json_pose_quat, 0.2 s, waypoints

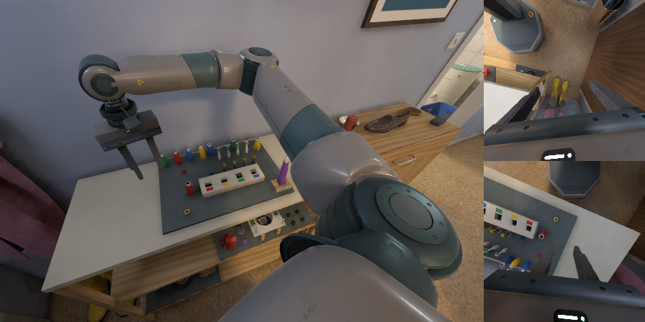R 559 -118 208, 1 0 -100, 17 98 0, 47. L 470 480 257, 0 0 -100, 0 100 0, 128. Base. Head -44 44. Camera 114 -56 598, 51 -50 -70, -70 -72 0
{"right": {"position": [0.559, -0.118, 0.208], "rotation": [0.003, 0.088, 0.996, -0.001], "gripper": 0.047}, "left": {"position": [0.470, 0.480, 0.257], "rotation": [0.001, 0.000, -1.000, 0.001], "gripper": 0.128}, "base": [0.000, 0.000, 0.000], "head": [-0.770, 0.769]}

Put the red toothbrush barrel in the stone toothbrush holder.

{"right": {"position": [0.558, -0.163, 0.156], "rotation": [-0.001, 0.157, 0.988, 0.002], "gripper": 0.040}, "left": {"position": [0.470, 0.480, 0.256], "rotation": [0.000, 0.000, -1.000, 0.000]}}
